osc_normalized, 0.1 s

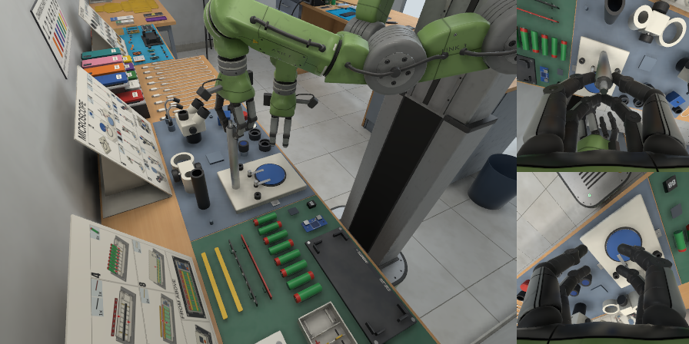R 319 -140 129, 2 0 -100, 55 84 1, 42, tips 19 -29 147, 18 29 147, -18 29 146, -18 -29 147. L 463 -109 222, -1 0 -100, 26 -97 -1, 18, tips 19 18 145, 18 -16 145, -18 -6 145, -18 3 146. Base. Camera 649 419 614, -30 -65 -70, -91 42 0

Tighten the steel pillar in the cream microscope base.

[0.000, 0.000, 0.000, 0.000, 0.000, 0.000, 0.33, 0.000, 0.000, 0.000, 0.000, 0.000, 0.000, 0.000, 0.000, 0.000, 0.000, 0.000, 0.000, 0.001, 0.006, -0.003, 0.000, 0.002, -0.107, 0.96, 0.000, 0.000, 0.000, 0.000, 0.000, 0.000, 0.000, 0.000, 0.000, 0.000, 0.000, 0.000, 0.000, 0.000, 0.000]
